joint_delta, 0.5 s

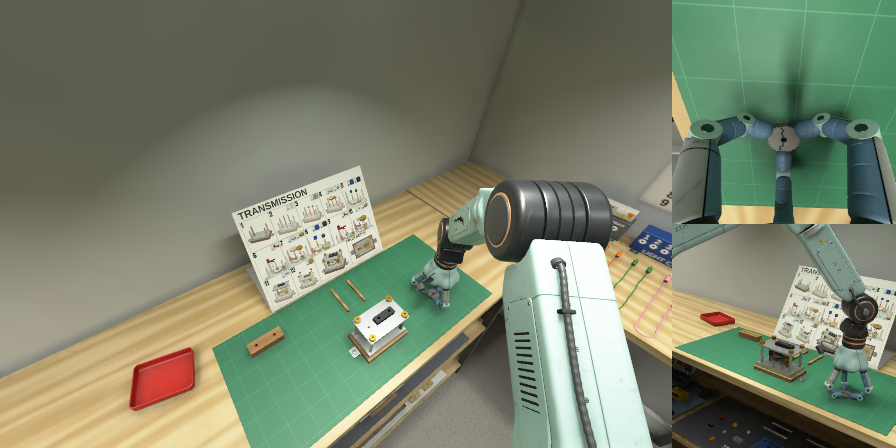R joints 14 47 87 4 39 -19, 526 -142 -2, -1 1 -100, 100 3 -1, 28, tips 0 -22 132, 19 10 131, -20 11 131. Torso joints 269. Base. Camera 57 201 724, 75 -8 -66, -11 -99 0

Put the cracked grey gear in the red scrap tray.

R498466506497528465485t500507496i489494494m511494494 B500500500
